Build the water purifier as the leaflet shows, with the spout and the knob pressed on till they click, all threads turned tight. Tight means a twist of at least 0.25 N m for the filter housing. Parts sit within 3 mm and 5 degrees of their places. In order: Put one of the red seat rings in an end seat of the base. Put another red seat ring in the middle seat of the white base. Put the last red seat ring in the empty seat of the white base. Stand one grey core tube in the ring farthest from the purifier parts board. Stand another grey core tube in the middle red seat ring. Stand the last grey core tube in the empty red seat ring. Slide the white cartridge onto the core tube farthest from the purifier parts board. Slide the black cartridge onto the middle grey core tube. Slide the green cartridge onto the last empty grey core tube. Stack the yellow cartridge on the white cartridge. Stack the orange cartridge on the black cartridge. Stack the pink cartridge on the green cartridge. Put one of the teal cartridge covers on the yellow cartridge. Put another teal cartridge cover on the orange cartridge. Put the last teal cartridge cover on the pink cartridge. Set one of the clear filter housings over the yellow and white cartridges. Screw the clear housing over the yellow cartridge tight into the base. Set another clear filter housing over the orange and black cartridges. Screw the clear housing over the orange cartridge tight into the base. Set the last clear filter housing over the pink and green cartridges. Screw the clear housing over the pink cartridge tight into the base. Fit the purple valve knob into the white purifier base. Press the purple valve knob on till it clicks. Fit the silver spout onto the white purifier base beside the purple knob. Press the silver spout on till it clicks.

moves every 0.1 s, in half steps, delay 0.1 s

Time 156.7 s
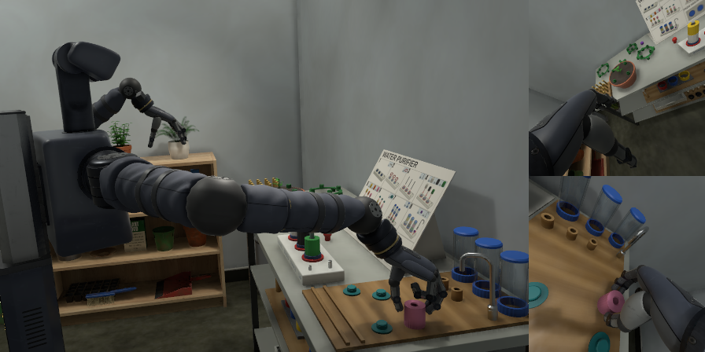C512 R571614463500600500600500491040t515518625i524573625m506572626r490540566l478539559e480547423 L413548655500600500407500463096t515512623i521394624m504394625r487393622l472396602e323543651

R499502499t500505500i500494500m500494500
Rt499500500i500494500m500499499
Ri500494500
Rt500505499i499499499m500496498
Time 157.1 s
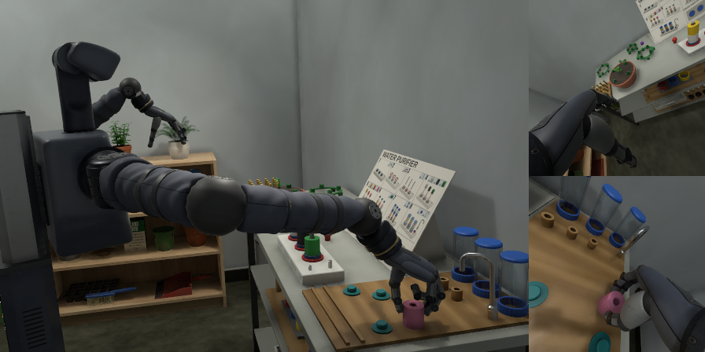C512 R571615463500600500600500491035t515518625i524567626m506569626r490540566l478539559e480547423 L413548655500600500407500463096t515512623i521394624m504394625r487393622l472396602e323543651

Rt501512498i499498499m500493499r500500498l501500498
R500496500t502512498m500494499r500500497
R498490504t501512498i499496499l501500497
R486478529t501512498m500493498r500500497
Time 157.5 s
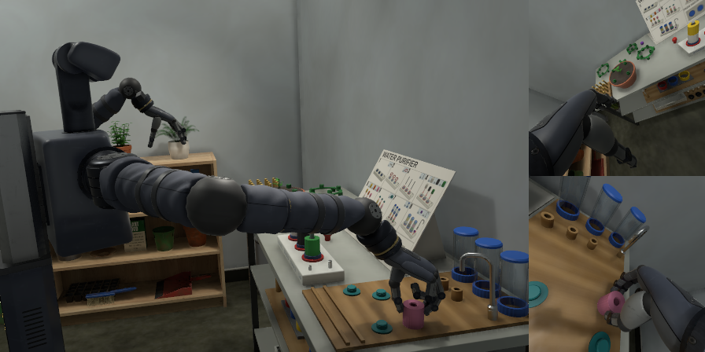C512 R571614463500600500600500491033t516520624i524567625m506568626r490540564l479540558e480547423 L413548655500600500407500463096t515512623i521394624m504394625r487393622l472396602e323543651

R471468555i499495499r500500497l501500498
R459462577l500500498
R454458587t500514497m500492497r500500497l500500498
R452456591t500515497i499494498l500500498
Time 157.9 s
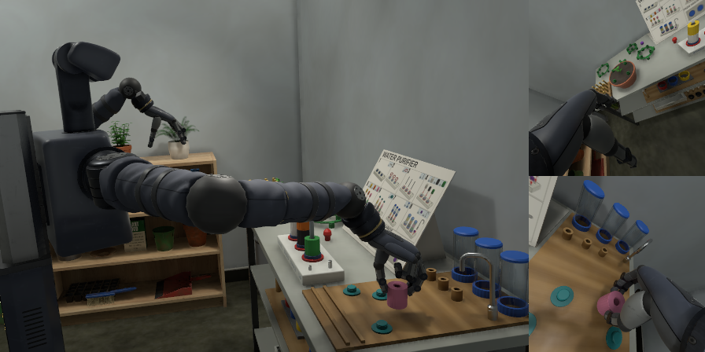C512 R564608476500600500600500491032t516520624i523567625m506568626r490540561l479540555e480546423 L413548655500600500407500463096t515512623i521394624m504394625r487393622l472396602e323543651

R452456591t501516497m499491497r500501497l500501498e521482524 Le500502500
R451458589r500501497l500501498
R451458589l500501498
R452460591t500516497i500494499r500501498
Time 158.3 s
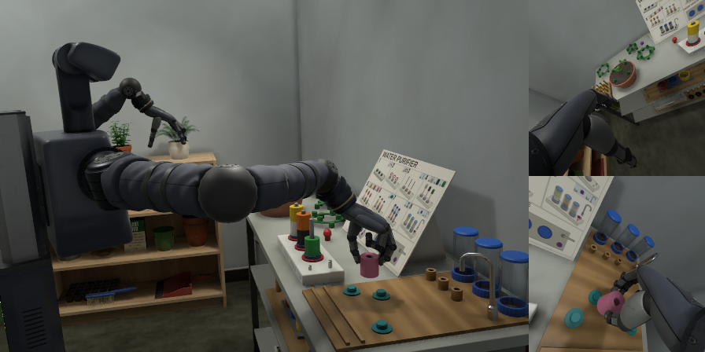C512 R554599495501600500600499491032t516520624i523567625m506567626r490541558l478541552e484543428 L413548655500600500407500463096t515512623i521394624m504394625r487393622l472396602e323544651

R452458591
R452458591e535472554
R451458589t500515497r500501499l500501499e534468559
R453458588e532466563
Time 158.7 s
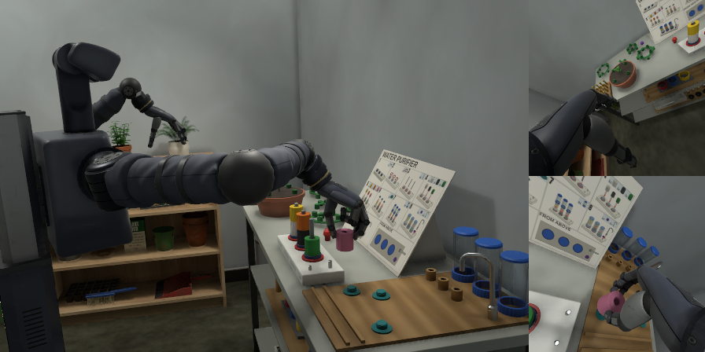C512 R544590514500600500600500491031t516521624i524567625m506567626r490542557l478541551e491539438 L413548655500600500407500463096t515512623i521394624m504394625r487393622l472396602e323544651

R452458591
R452460591
R453464588
R460476576
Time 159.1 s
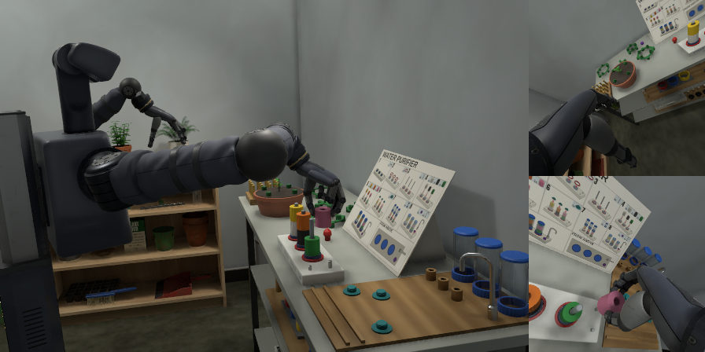C512 R533581533500600500600500491031t516521624i524567625m506567626r490542556l478542551e498533452 L413548655500600500407500463096t515512623i521394624m504394625r487393622l472396602e323544651

R470490559
R483500532
hold
hold
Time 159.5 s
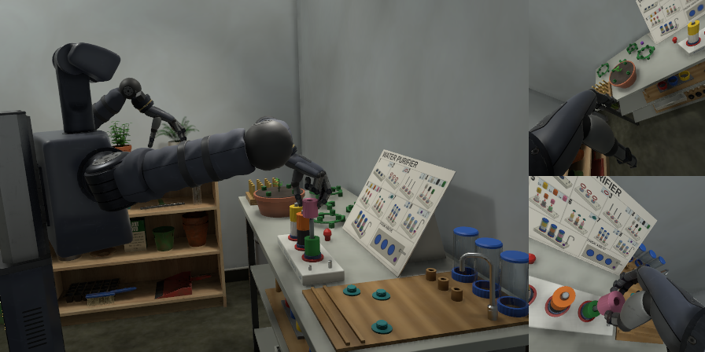C512 R528579544500600500600500491031t516521624i524567625m506567626r490542556l478542551e501530464 L413549655500600500407500463096t515512623i521394624m504394625r487393622l472396602e323544651

hold
R501502501497500500500e500494503
R501506501496500498500e500492508
R501508501
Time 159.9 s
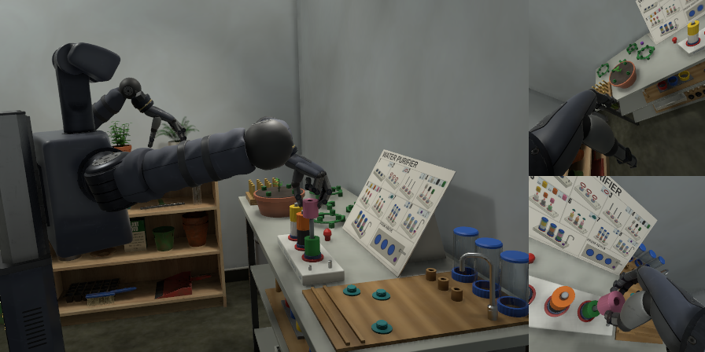C512 R528579543500600499600500491031t516521624i524567625m506567626r490542556l478542551e501530465 L413548655500600500407500463096t515512623i521394624m504394625r487393622l472396602e323544651

R501510499
R501510499
R500514500t499515497m500490496r499501500
R500532500
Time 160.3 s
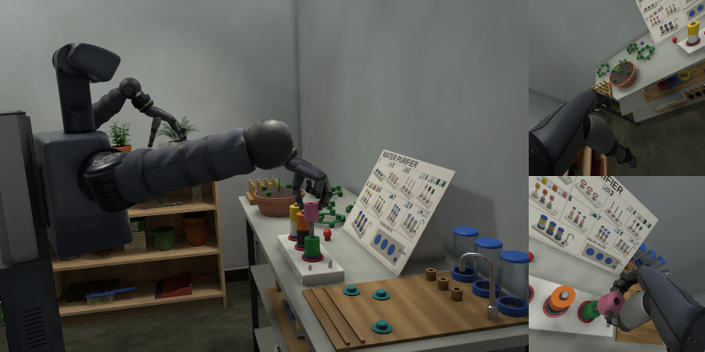C512 R528582543501600498600499491031t516521624i524567625m506567626r490542556l478542551e501530465 L413548655500600500407500463096t515512623i521394624m504394625r487393622l472396602e323544651

R500552500
R500558500
R500552500
R500530500
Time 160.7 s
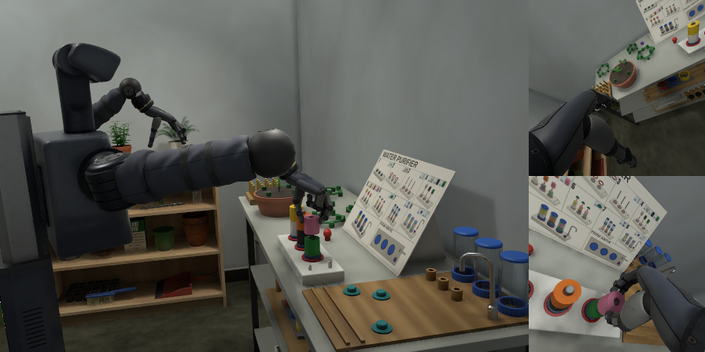C512 R528592544501600498600499491031t515520624i524566625m506567626r489543556l478542551e502534466 L413548655500600500407500463096t515512623i521394624m504394625r487393622l472396602e323544651

hold
hold
hold
Rt500511498i499496499m500493497
R500500500500498500500t500504499i500499499m500497499
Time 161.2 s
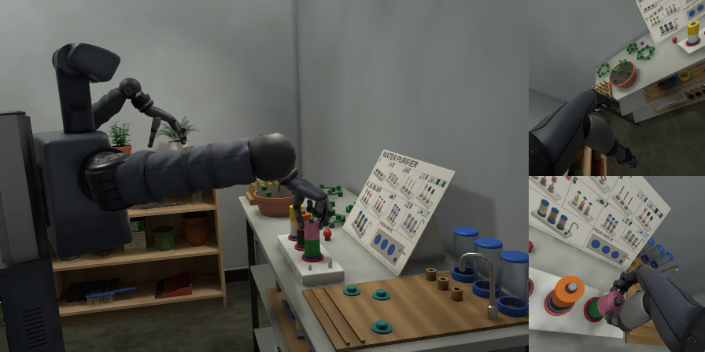C512 R529594544501600498600499491031t515520624i524566625m506567625r489543556l478542551e502536466 L413548655500600500407500463096t515512623i521394624m504394625r487393622l472396602e323544651

Rt500499500i500501500m500501500
R499498499500500500500t500498500i500502500m500502500
R499496499500502500500t500497500i500504500m500503500
R500490500t500496500i500504500m500504500
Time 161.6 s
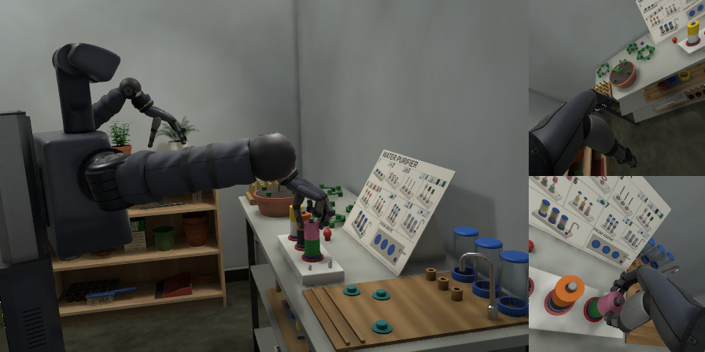C512 R528594543501600498600499491036t515518624i524568625m506569626r489543556l478542551e502536466 L413548655500600500407500463096t515512623i521394624m504394625r487393622l472396602e323544651

R501472499t500495500i500509500m500508500r500498503l501498504e497482500
R503456495t500499500r500499503l500499503
R510462478r501498507l501498506
R516482458r500500504
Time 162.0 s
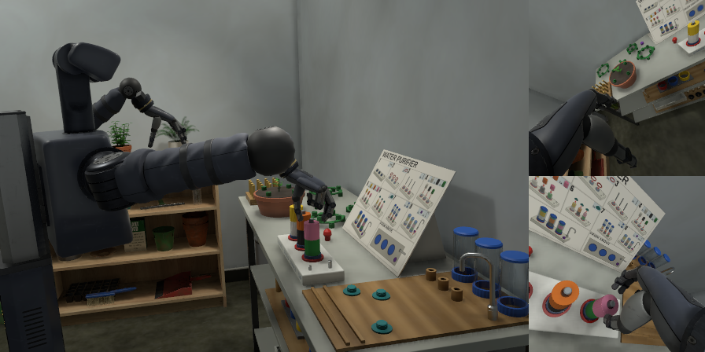C512 R529588543501600498600499491047t515514624i524577625m506577626r490542559l478540553e502533465 L413548655500600500407500463096t515512623i521394624m504394625r487393622l472396602e323544651

R525516440r500500503l501500502
R531544429r500500502l500500502
R532560425501500501500r500500502
R531560427r500500502l500499503e477528438
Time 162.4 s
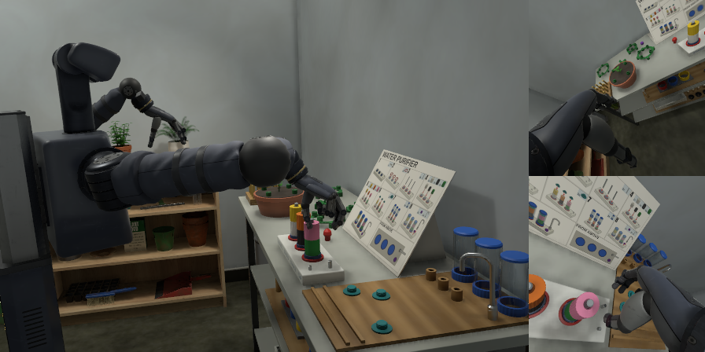C512 R534593530500600498600499491047t515515624i524578625m506578626r490541563l478540557e499536454 L413548655500600500407500463096t515512623i521394624m504394625r487393622l472396602e323544651

R528560427r500500502e474522440
R530558428501500499500e472520445
R531558427r500499501
R531556429
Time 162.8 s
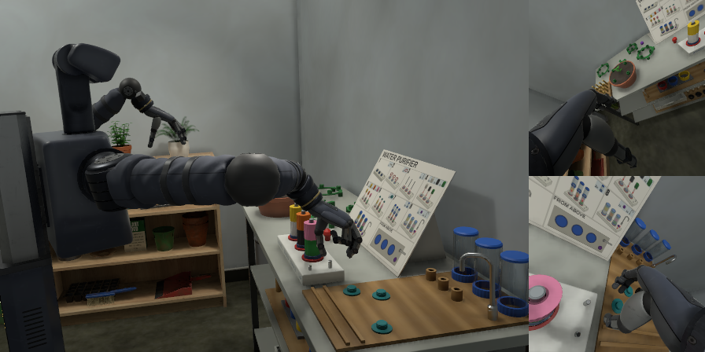C512 R541605514500600499600500491047t515515624i524578625m506578626r490541566l478539560e494541442 L413549655500600500407500463096t515512623i521394624m504394625r487393622l472396602e323544651

R526550439501500501500
R521540452
R510522472
hold
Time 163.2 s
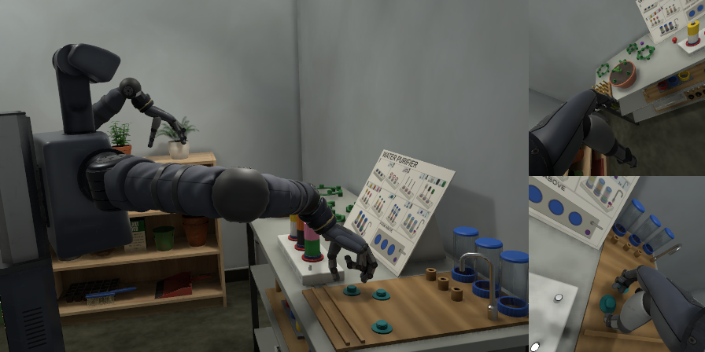C512 R546615502499600500600501491047t515515624i524578625m506578626r490540566l478539560e489545434 L413548655500600500407500463096t515512623i521394624m504394625r487393622l472396602e324544651

R500500500
hold
Rt500504500i500496500m500495500
R500502500t500505500i500495500
R500504500t500505500m500495500
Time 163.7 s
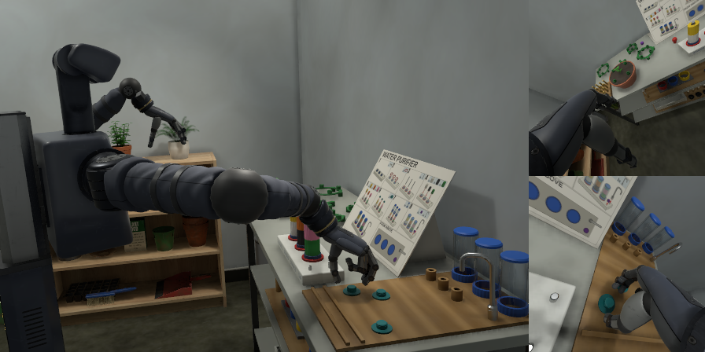C512 R546615502500600500600500491046t515516624i524577625m506577626r490540566l478539560e488546433 L413548655500600500407500463096t515512623i521394624m504394625r487393622l472396602e324544651

R500510500t500505500i500495500m500495500
R500516500t500504500i500496500m501495500
R500520500t500504500i500496500m501495500
R500518500t500504500i500496500m500495500
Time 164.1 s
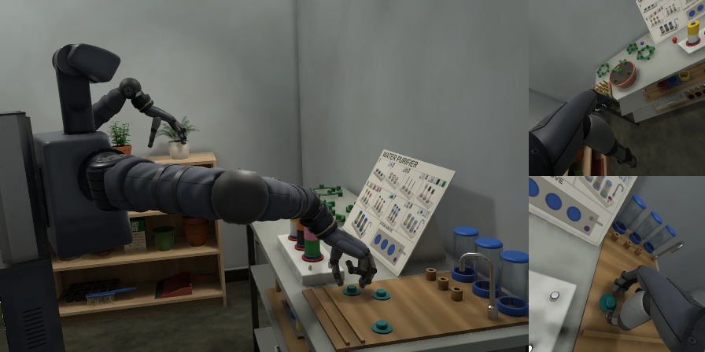C512 R546618502500600500600500491033t515522624i524570625m506570626r490540566l478539560e488546433 L413548655500600500407500463096t515512623i521394624m504394625r487393622l472396602e324544651

R499514501t500504500i500496500m500494500
R499508501t500505500i500496500m500494500
R499506501t500505500i500496500m500495500
R500506500500500500500t500505500i500496500m500495500
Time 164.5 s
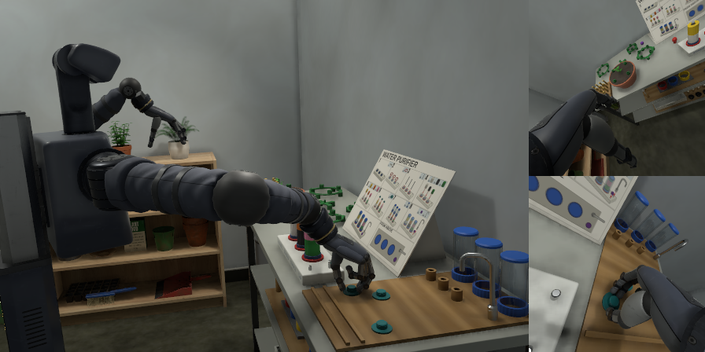C512 R546620502500600500600500491023t515527625i524566625m506563625r490540566l478539560e489547434 L413548655500600500407500463096t515512623i521394624m504394625r487393622l472396602e324544651

Rt500502500i500498500m500501500
Rt500504498i499499499m500499499l501500499
Rt501508498i499498499m500497499r500500498l501501498
R499504499i499497499r500500497l501500497
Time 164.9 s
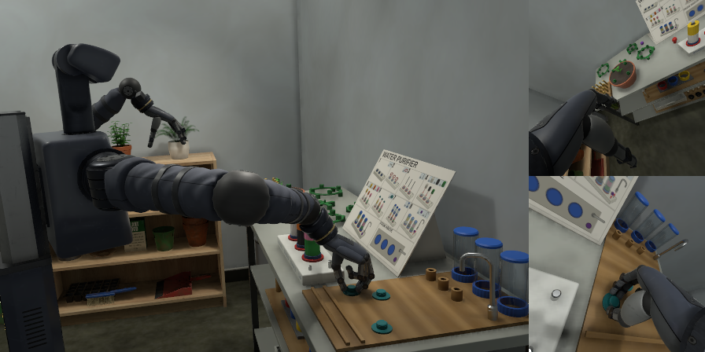C512 R546620502500600500600500491020t515528624i524564625m506562625r490540566l479539559e489547434 L412548655500600500407500463096t515512623i521394624m504394625r487393622l472396602e324544651

R499500499t501509498i499496499m500496499r500500497
R499494499t501510497r500500497l500500497
R500470500t501512497i499495499m500495499r500500497
R500444503l501501498
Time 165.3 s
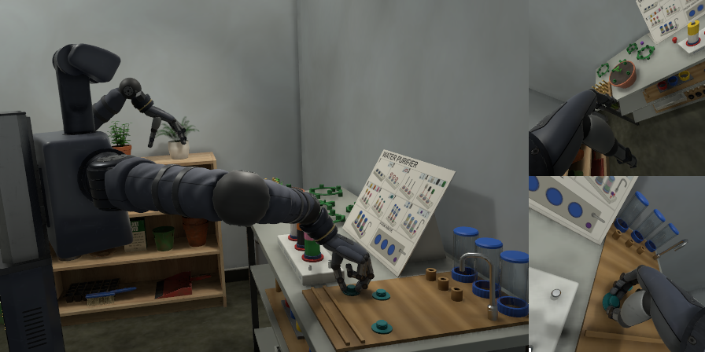C512 R546619502500600500600500491019t515529624i524564625m506561625r490540562l479539556e489547434 L413548655500600500407500463096t515512623i521394624m504394625r487393622l472396602e324544651

R497432508m499495498r500500497l501501498e495476494
R495432512
R493432519t501513497i499493499m500494498r500501497l500500498
R493436525t500508498i499496499l500500498
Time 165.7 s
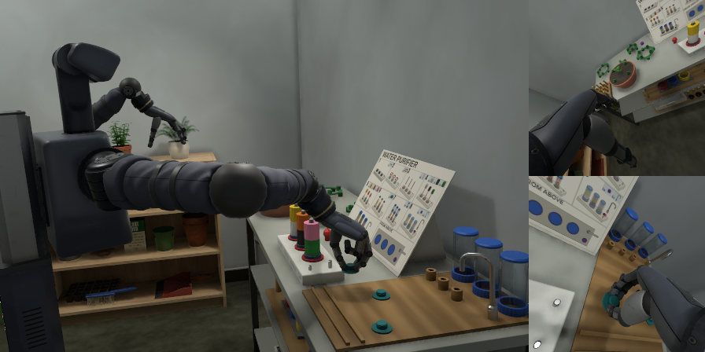C512 R546605504500600500600500491015t516531624i524562625m506561625r490540559l479540553e488543433 L413548655500600500407500463096t515512623i521394624m504394625r487393622l472396602e323544651

R489438536r500501498l500501498
R485442549
R479444567i500497499m499493497r500501499l500501499
R474448585
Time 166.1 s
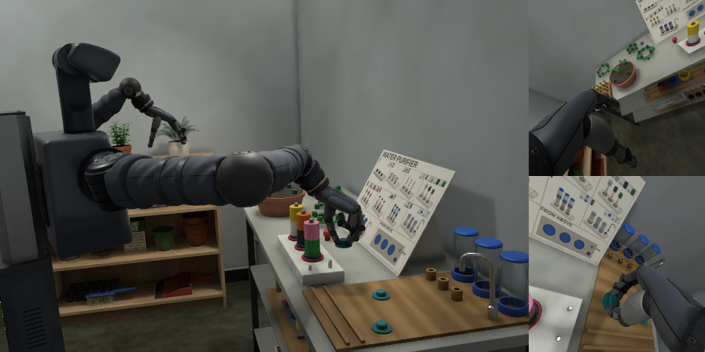C512 R543592513500600500600500491015t516531624i523561625m507561625r490541557l479541551e491540437 L413548655500600500407500463096t515512623i521394624m504394625r487393622l472396602e323544651

R469458600t499510497r499501499e538466581
R467472607r499501499e537466596
R468482609e533472600
R467486607e527482602
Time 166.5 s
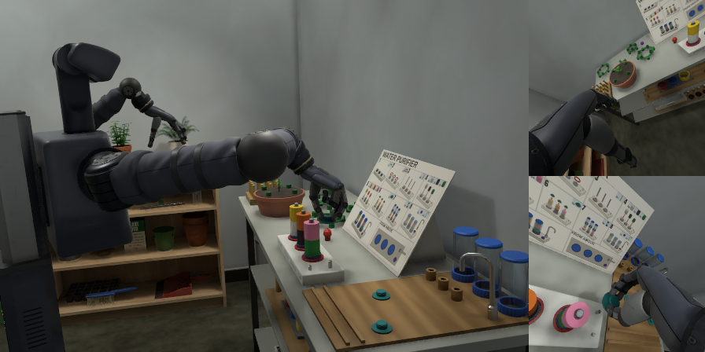C512 R536584534500600500600500491015t516531624i524561625m506561625r490542556l478541551e498533453 L413548655500600500407500463096t515512623i521394624m504394625r487393622l472396602e323544651

R466486609e520482603
R467486607e512484607
R467486607e505486608
R466490609e498488609
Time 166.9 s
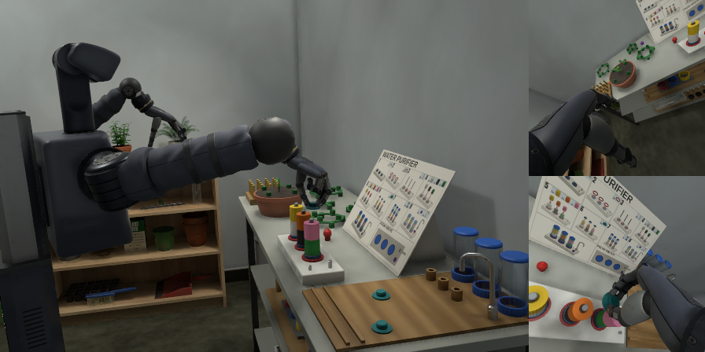C512 R529582557500600500600500491015t515531624i524561625m506561625r490543556l478541551e503529475 L413548655500600500407500463096t515512623i521394624m504394625r487393622l472396602e323544651

R466494609
R467502604
R474516585
R483526559
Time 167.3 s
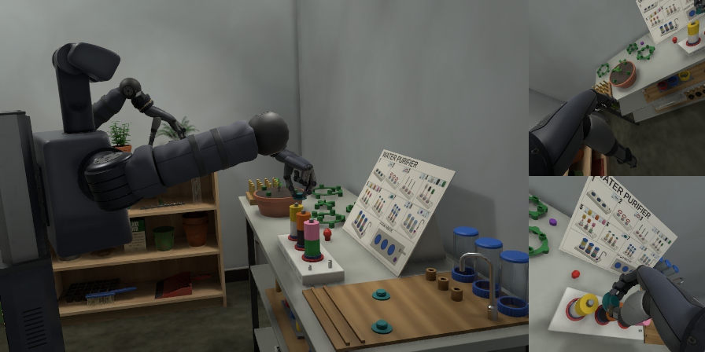C512 R522581580500600499600500491015t515531624i524561625m506561625r490543556l478541551e501528499 L413548655500600500407500463096t515512623i521394624m504394625r487393622l472396602e323544651

R493520528
hold
R499500499
hold
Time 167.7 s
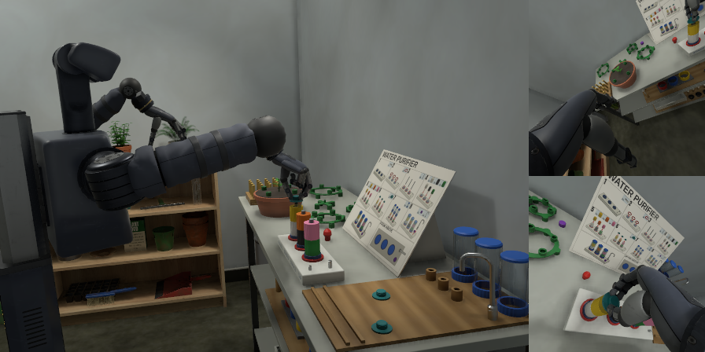C512 R521584585500600500600500491015t515531624i524561625m506561625r490543556l478541551e500530507 L413548655500600500407500463096t515512623i521394624m504394625r487393622l472396602e323544651

R500500500
hold
hold
R501500499
hold
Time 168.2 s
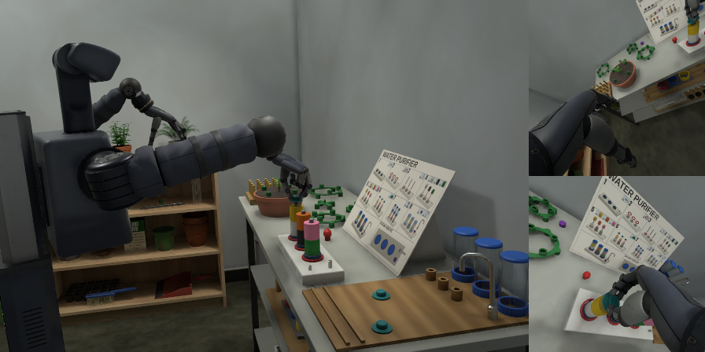C512 R521584585500600500600500491015t515531624i524561625m506561625r490543556l478541551e500531507 L413548655500600500407500463096t515512623i521394624m504394625r487393622l472396602e323544651

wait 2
R500502500t498508498m500495498
R500506497t498507498i499498499
R500508497t498506498
R500508500i500499500m500496499
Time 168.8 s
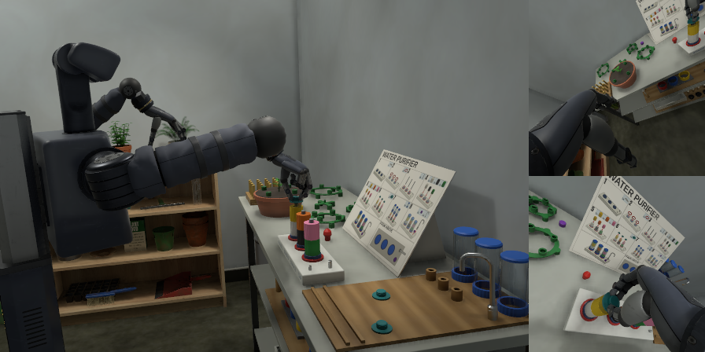C512 R521585585500600500600500491015t515531624i524561625m506561625r490543556l478541551e500531506 L413548655500600500407500463096t515512623i521394624m504394625r487393622l472396602e323544651

R500508500t500506498r500500501l500500501
R500510500t500506499e499496501
R500512500t500505499i500499500m500495498e499496501
R500510500t500503500i499500500m500496498r500500502l501499502e500502500
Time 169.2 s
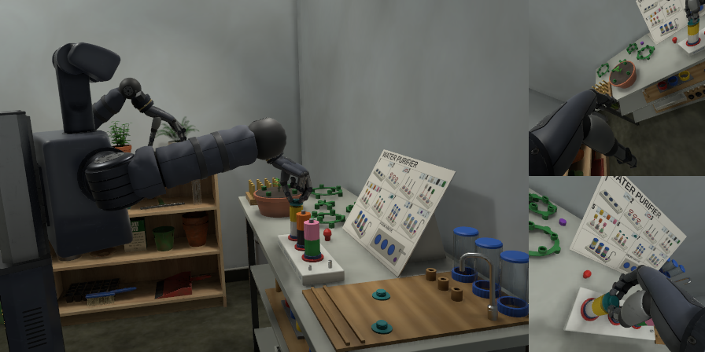C512 R521587585500600500600500491016t514531624i524562625m506561626r490542557l478541552e500531506 L413548655500600500407500463096t515512623i521394624m504394625r487393622l472396602e323544651

R500508500r500499502
Rr500499502l501499502
Rt500504499r500499502
hold
Rt500503499m500497499
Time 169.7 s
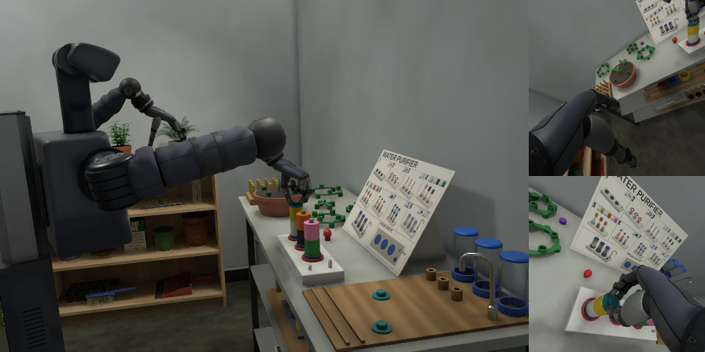C512 R521589585500600500600500491017t514530625i523562625m506561625r490541560l479540554e500532507 L413548655500600500407500463096t515512623i521394624m504394625r487393622l472396602e323544651

Rt500501500m500499500r500500499
R500500500500498500500t500499500i500501500m500501500
R500498500t500498500i500503500m500502500
R501494499500500500500t500497500i500504500m500504500
R501490499t500496500i500505500m500505500
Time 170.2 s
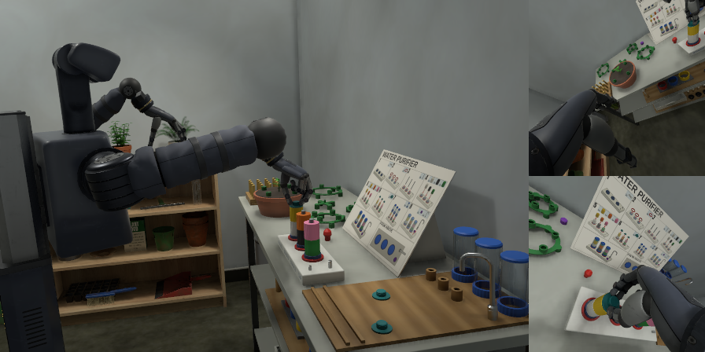C512 R521588585500600500600500492020t514528625i523563625m506562625r490541559l479540554e500532506 L413548655500600500407500463096t515512623i521394624m504394625r487393622l472396602e323544651

R501486499t501490500i500510500m500512500r500500502l500500502
R503472489t501492500r500498503l500499504
R511460474r500498503
R526466445i501503500r500499503
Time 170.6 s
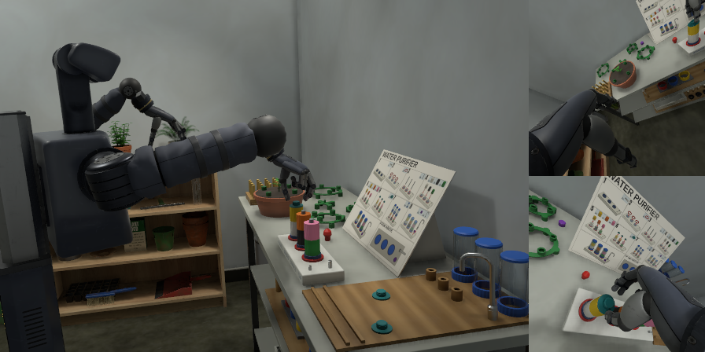C512 R521584584500600500600500491039t515519625i523573625m506574625r490540562l478539557e500530505 L413548655500600500407500463096t515512623i521394624m504394625r487393622l472396602e323544651

R537482419l500500502
R544500405r500500502e514500407
R544514402r500500502e508502404
R544520402500502500500l501500501
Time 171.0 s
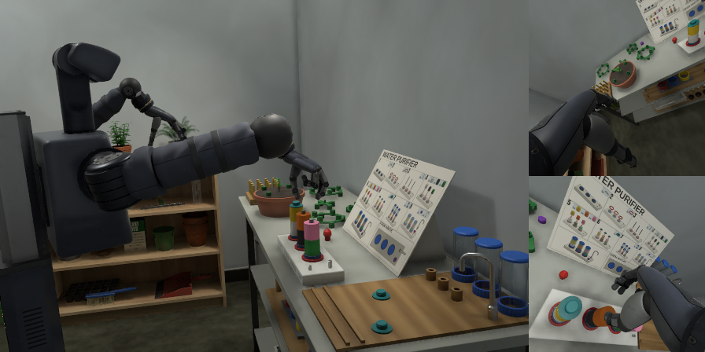C512 R529581567500600500600500491042t515518625i524575625m506575625r490539564l478539559e502529490 L413548655500600500407500463096t515512623i521394624m504394625r487393622l472396602e323544651

R542522403r500501501
R544524405
R545524403
R544524402e483516416
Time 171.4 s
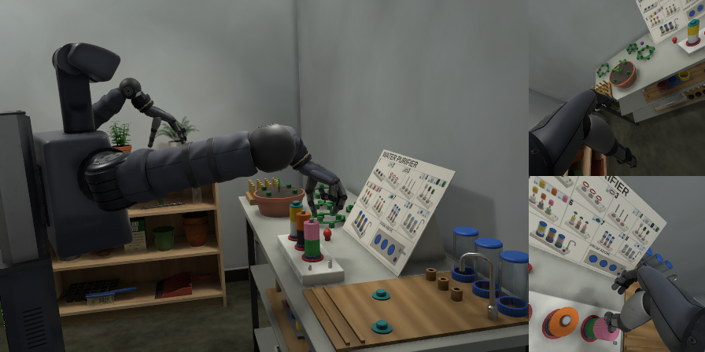C512 R539586546500600500600500491042t515518625i524575625m506575625r490540566l479539560e503532470 L413548655500600500407500463096t515512623i521394624m504394625r487393622l472396602e323544651

R544524402e479514420
R544522405e475514421
R544524405
R544526405
